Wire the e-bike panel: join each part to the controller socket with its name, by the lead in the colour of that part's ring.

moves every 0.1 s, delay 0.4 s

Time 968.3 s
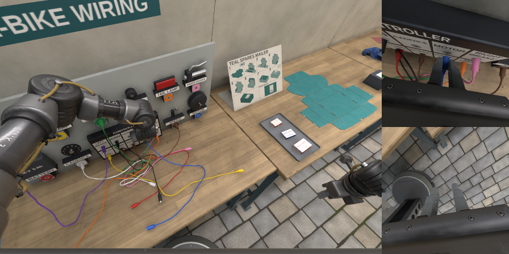C551 R620668297499600510599500510028e655562254 L440676371471581550588502548013e416577325 E500552

hold
hold
L499500503
L498500505
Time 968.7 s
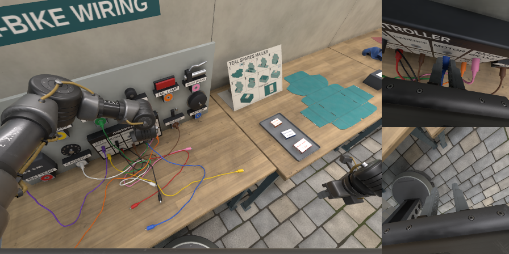C551 R620668297499600510599500510028e655562254 L439676371471581550588502548013e415577325 E500552

hold
L498500504
hold
hold
L497500506
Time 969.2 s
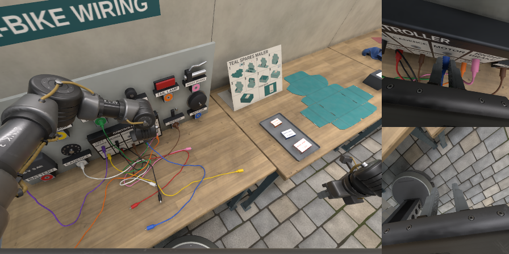C551 R620668297499600510599500510028e655562255 L439676372471582550588502548013e415577325 E500552

L496500508
hold
L497500507501500500500
hold
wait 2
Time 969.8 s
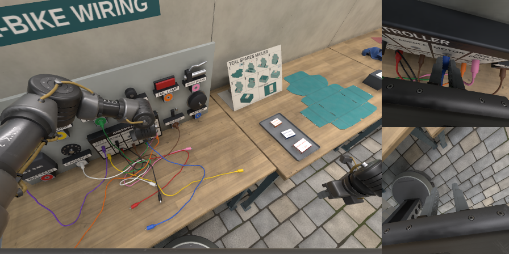C551 R620668297499599510599500510028e655562255 L439676373471582549588502548013e415577325 E500552

L496500509
L495500511
L494500512
L493500514
L492500515
L492500515
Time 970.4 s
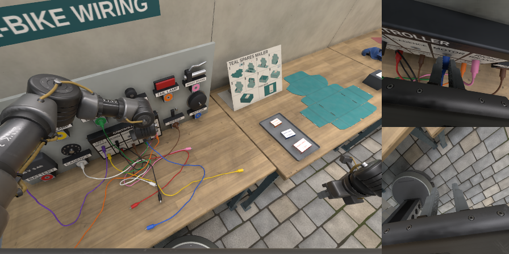C551 R620668297499599510599500510028e655562255 L439676373471582549588502548013e415577325 E500552

L491500517
L491501518
L491500518
L499503503500500500500
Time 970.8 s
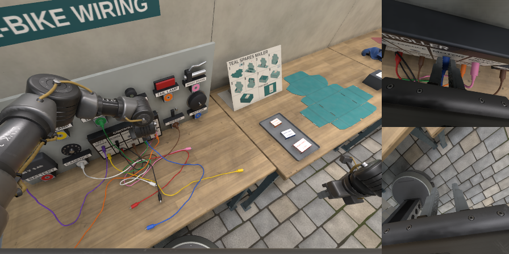C551 R620668297499599510599500510028e655562255 L438676375472583548588503548013e414576326 E500552

hold
hold
hold
hold
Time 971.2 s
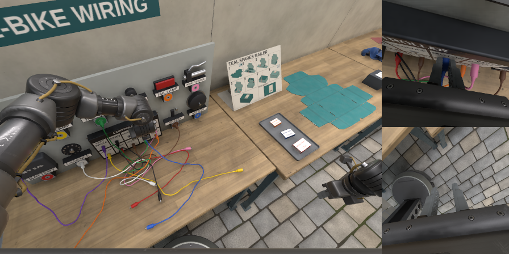C551 R620668298499599510599500510028e655562256 L437676376472583547588503548013e414577326 E500552

hold
L500503501502500500500
L501502500504500500500
L501502499
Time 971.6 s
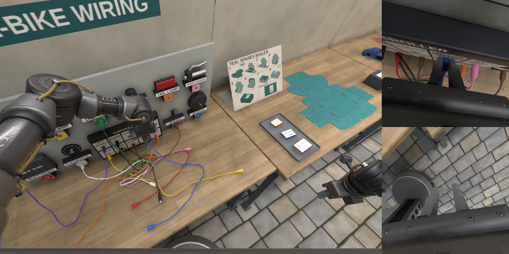C551 R620668297499599510599500510028e655562255 L438676375471583547588503548013e415576325 E500552

hold
hold
L501503501500501500515
L500503502
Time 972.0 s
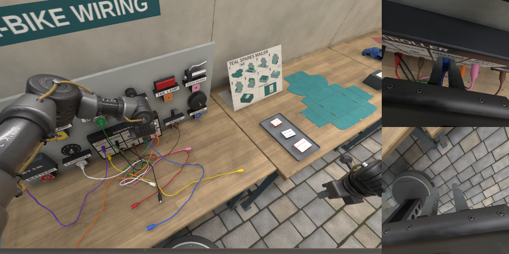C551 R620668297499600510599500510028e655562254 L438676374471582549588502548013e415577325 E500552

hold
L500500500
L502494495
L506487488500499499500
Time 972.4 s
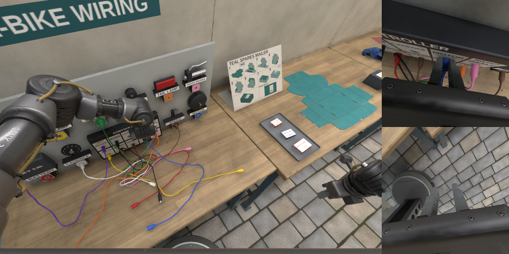C551 R620668297499600510599500510028e655562255 L438676374471581550588502548013e415577325 E500552

L512480475499497499500
L519477464498493499500e514489505
L525482455495487497500e529484508
L529491449493482495500e541480509
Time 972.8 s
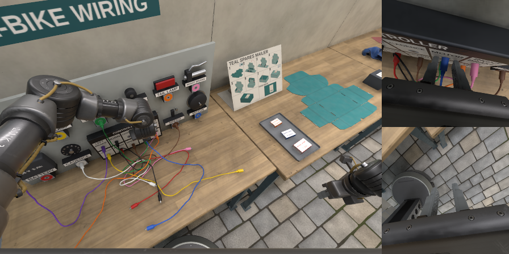C551 R620668297499600510599500510028e655562254 L439676373471581551588502548028e414577324 E500552

L529501441491476492500e544480507
L528508438490476491500e540483504
L520514442488491494500e523495501
L511519449487510496500e504506499
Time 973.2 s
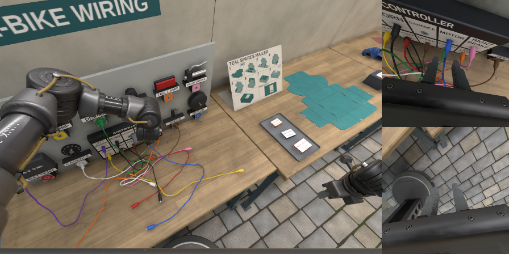C551 R620668297499600510599500510028e656562254 L446668361470584545583500555028e419572326 E500552

L501523460485526499500e490510499
L495523472483535501500e484512498
L492522480483539504500e480519496
L490521485485540506500e482520496
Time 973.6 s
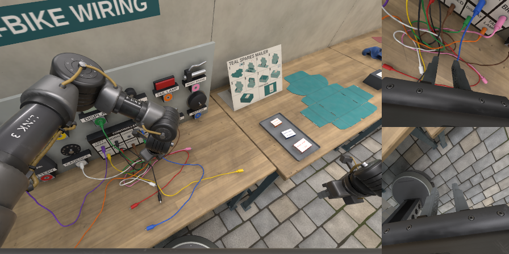C551 R620668297499600510599500510028e655562254 L456670338470592526567501574028e433566328 E500552

L488519490488542507500e484520495
L488518494491543507500e489518495
L488515498495543506500e484519493
L489513502498543505500e475521491
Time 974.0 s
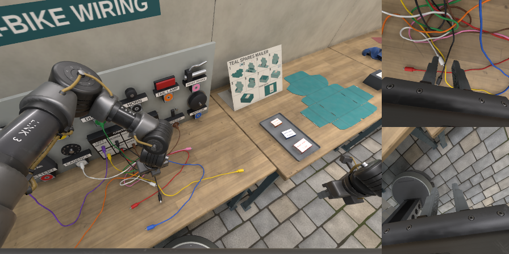C551 R620668297499600510599500510028e655562254 L456679325478596517592515537028e428572327 E500552

L490509504501541502500e462520488
L492507505502538498500e452518483
L494505504502534496500e450508484
L495504504501531495500e449505481
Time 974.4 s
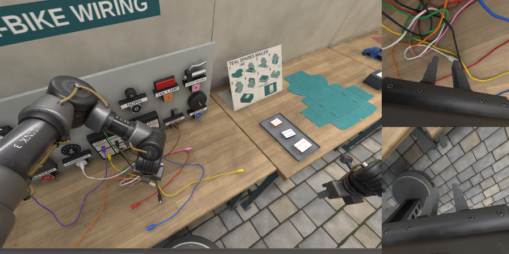C551 R620668297499600510599500510028e655562254 L451686322478596518594525478028e422580325 E500552

L498502504501528493500e449501479
L498501504500526492500e451498478
L499499503500527490500e456493479
L500498502498529489500e458496476
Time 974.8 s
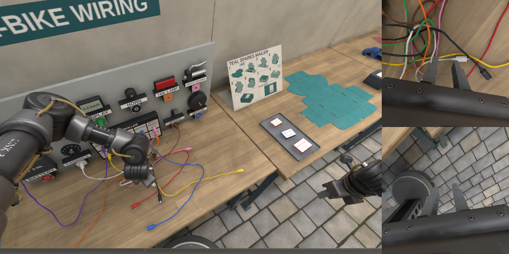C551 R620668297499600510599500510028e655562254 L447690324491596528570526434028e405586319 E500552

L500498501497531487500
L499497499495533485500
L500496498493534485500
L501496497491533486500
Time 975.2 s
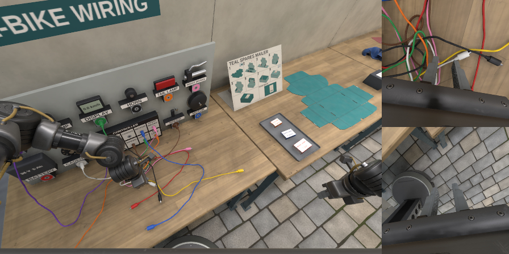C551 R620668297499600510599500510028e655562254 L446690325511595528543521412028e387585311 E500552

L501499496490530488500
L501502495491525491500
L502505495494517494500
L503508495496509497500
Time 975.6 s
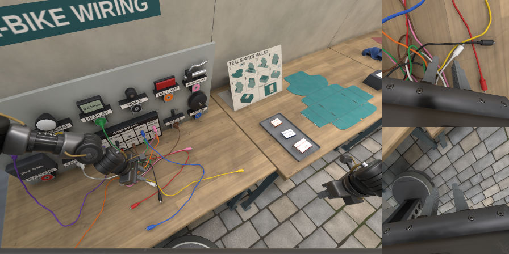C551 R620668297499600510599500510028e656562254 L446689325537592511503511401028e376583305 E500552

hold
L501502499
L500500500500500500500
hold
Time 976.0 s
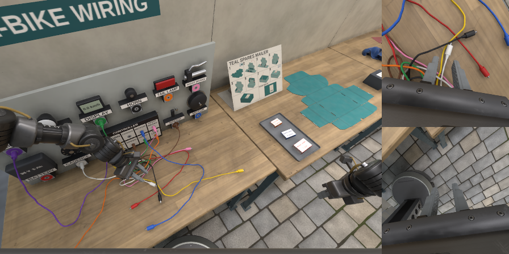C551 R620668297499600510599500510028e655562254 L446690323548586486469502405028e380582308 E500552

hold
L508509496500501500500
L516517493500502500500
L518520492500503500500
L513516495
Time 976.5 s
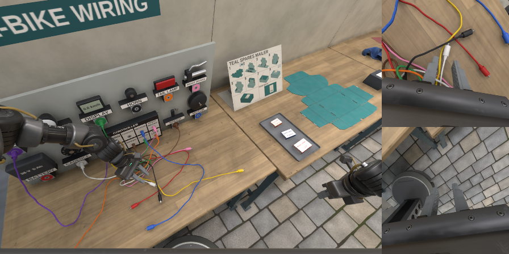C551 R620668297499600510599500510028e655562254 L447692323549586483466500406028e381583309 E500552

L508511496
L504507497
L500503495
L498501493
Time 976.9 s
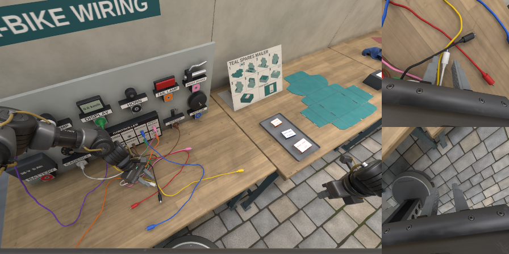C551 R620668297499600510599500510028e655562254 L453698320548586481464500407028e386588310 E500552

L497500492
L497501493
L498501495
L499501498
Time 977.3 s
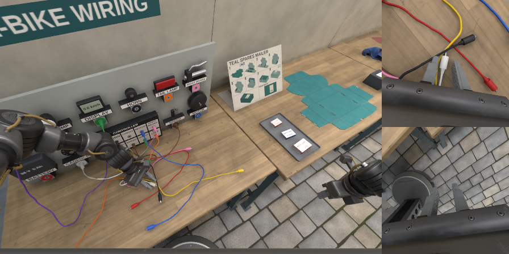C551 R620668297499600510599500510028e655562254 L454700319548586481464500407028e388591310 E500552

L500502499
L500504500
L500504500
hold
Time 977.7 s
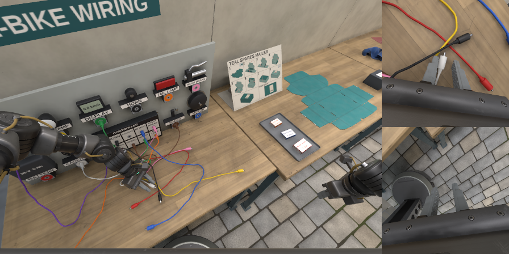C551 R620668297499600510599500510028e655562254 L453701316548586481464500407028e386591309 E500552

hold
L500503500499500501472
hold
hold
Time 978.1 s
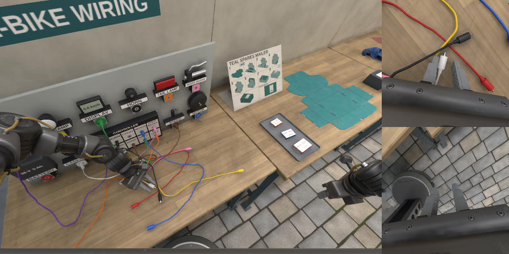C551 R620668297499600510599500510028e655562254 L453701316548586481464500407028e386591309 E500552

hold
hold
hold
hold
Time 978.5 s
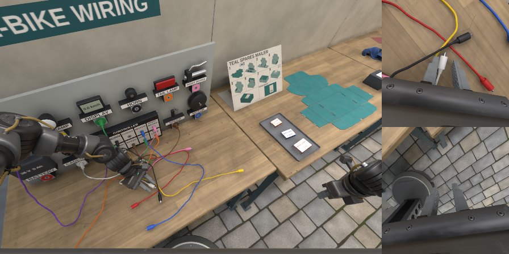C551 R620668297499600510599500510028e655562254 L453701317548586482464501407020e387591309 E500552

hold
L499496496499499501500
L499488496500496502500
L501477498501487505500
L503471499501478509500
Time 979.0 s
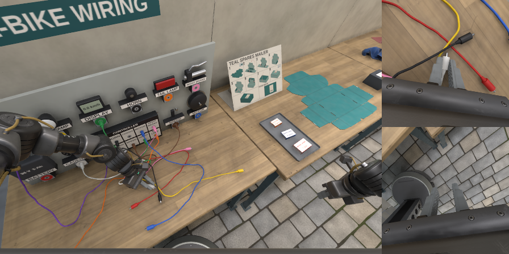C551 R620668297499600510599500510028e655562254 L453701317548586482464501407013e387591309 E500552

L504471500501471513500
L504474501500468515500
L502478502499467515500
L501480502497468514500
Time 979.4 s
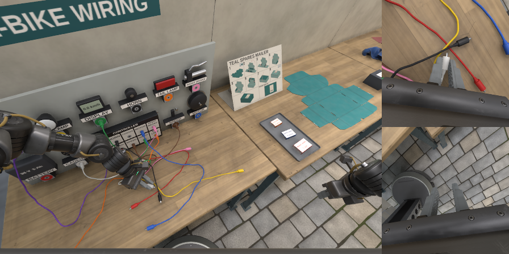C551 R620668297499600510599500510028e655562254 L453695316546588488475499403013e384588308 E500552

L499482503496468512500e522486518
L497482504495467510500
L495482506496464507500
L494482509497461505500
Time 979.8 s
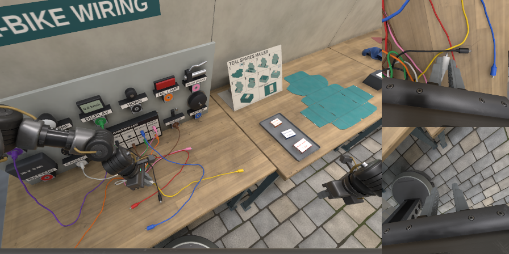C551 R620668297499600510599500510028e655562254 L454685316529596504519498402013e382583309 E500552

L491482515500460502500
L488483520503458500500
L484485526508457498500e494490500
L481488532512458498500
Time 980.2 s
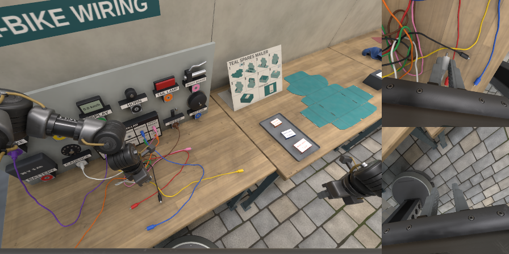C551 R620668297499600510599500510028e655562254 L453678318514599508562498422013e389578315 E500552

L478492539515459499500
L474496546517460501500
L471501551518463503500
L469506553516466505500
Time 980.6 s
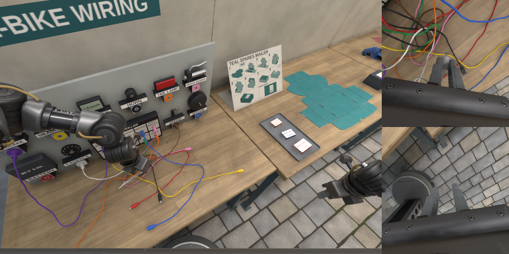C551 R620668297499600510599500510028e655562254 L448671327507597521595500468013e389574316 E500552

L470511549513472506500
L474513541508478505500e521509507
L482511528504487503500
L489508517502494501500
